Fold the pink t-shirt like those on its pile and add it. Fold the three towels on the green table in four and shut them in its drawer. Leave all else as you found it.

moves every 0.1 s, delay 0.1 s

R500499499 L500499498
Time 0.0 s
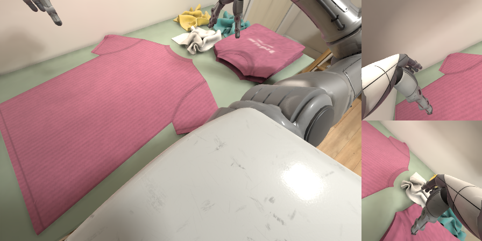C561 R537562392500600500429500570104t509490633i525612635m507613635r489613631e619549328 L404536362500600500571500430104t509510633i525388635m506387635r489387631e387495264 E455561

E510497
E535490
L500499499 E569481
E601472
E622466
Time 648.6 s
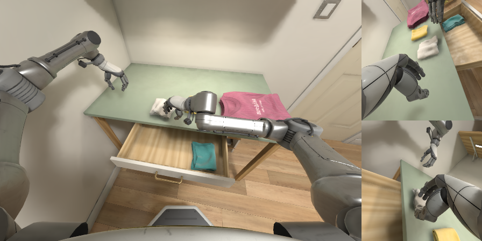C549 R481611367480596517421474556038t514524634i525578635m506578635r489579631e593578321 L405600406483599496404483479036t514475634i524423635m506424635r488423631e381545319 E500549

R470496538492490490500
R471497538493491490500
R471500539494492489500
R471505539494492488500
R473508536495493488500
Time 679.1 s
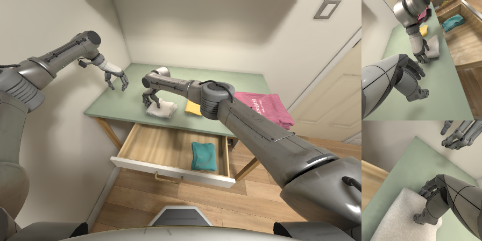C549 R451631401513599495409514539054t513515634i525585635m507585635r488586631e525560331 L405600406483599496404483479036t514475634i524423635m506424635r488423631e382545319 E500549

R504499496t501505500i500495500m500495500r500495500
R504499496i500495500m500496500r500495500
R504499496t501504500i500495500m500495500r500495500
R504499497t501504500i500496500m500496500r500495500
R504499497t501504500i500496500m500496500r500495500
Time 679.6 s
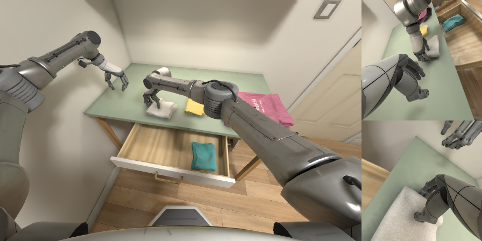C549 R453631401513599495409514539042t514520634i525578635m507578635r488578631e529561331 L405600406483599496404483479036t514475634i524423635m506424635r488423631e382545319 E500549

R504499496t501504500i500496500m500496500r500495500e500498501
Ri500496500m500496500r500495500
R503499497t501504500i500496500m500496500r500495500
R504500496i500495500m500496500r500495500
R505500496t501504500i500495500m500496500r500495500
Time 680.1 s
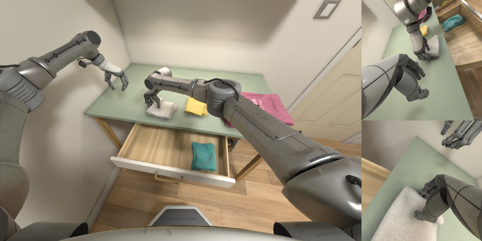C549 R454631400513599495409514539032t514524634i525572635m507572635r489571631e531559332 L405600406483599496404483479036t514475634i524423635m506424635r488423631e382545319 E500549

R505500497t501504500i500495500m500496500r500495500
R504500497i500495500m500495500r500495500
R504500497t501504501i500494500m500495500r500495500
R505500497i500494500m500495500r500494500
R505500497t501505500i500493499m500495500r500495500
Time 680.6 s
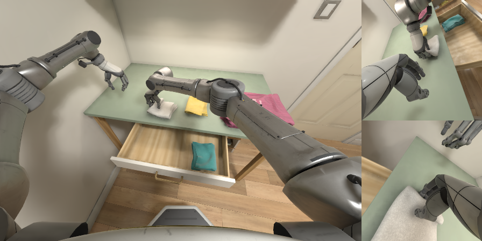C549 R455630399513599495409514539021t515528634i525566636m507566635r489563631e534559333 L405600406483599496404483479036t514475634i524423635m506424635r488423631e382545319 E500549

R505501497t501506500i500493499m500495500r500495500
R504501497t501506500i500493500m500494500r500494500
R504501497t501506500m500494500r500494500
Rt501507499i499493499m500493499r500494499
Rt501503499i499495499m500492499r500493499
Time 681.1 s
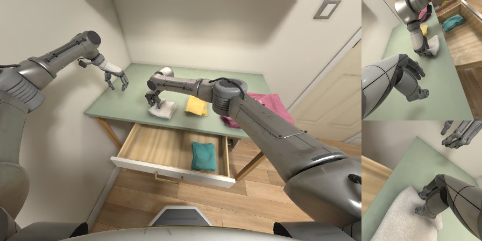C549 R456630399513599495409514539013t515531635i526560637m507561637r489557632e536559334 L405600406483599496404483479036t514475634i524423635m506424635r488423631e382545319 E500549

Ri499496499m500492499
Rt501511498i499493498m499496498
Rt503526493i497486495m499494496
Rt505538486i496480491m499491494
Rt505541482i495478489m499488493
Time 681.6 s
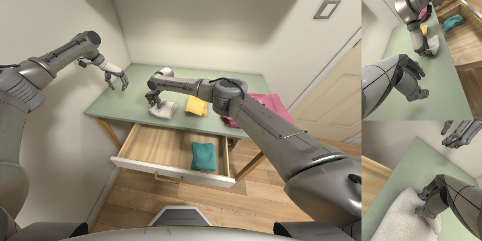C549 R456630399513599495409514539009t515532635i524557636m507558636r488554632e536559334 L405600406483599496404483479036t514475634i524423635m506424635r488423631e382545319 E500549

Rt505541483i496478490r500493497
Rt505540483i497478490
Rt505540483
Rt505541482m500487494r501494497
Rt505541482
Rt505541482i494478490
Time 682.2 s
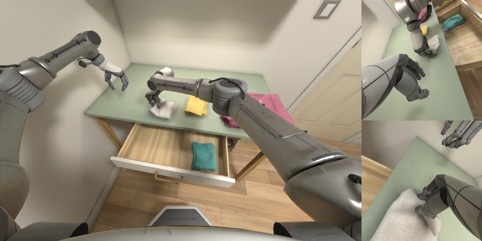C549 R456630399513599495409514539007t516533635i526556636m507557636r488552632e535559334 L405600406483599496404483479036t514475634i524423635m506424635r488423631e382545319 E500549

R502501498t505541482
R502498498t505542482
R502495498t506542482m497487494
R501489498t506543482i494478490
R501483497t506543482
